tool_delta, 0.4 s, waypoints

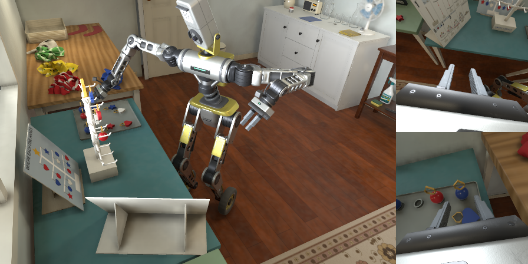R -678 957 1658, -71 58 -39, -48 0 88, 56. L 225 709 1058, -63 72 -30, -39 5 92, 36. Base. Camera 1026, 1 58 82, 100 -2 0

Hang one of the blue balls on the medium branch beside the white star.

R500499570496500503500 B500500500
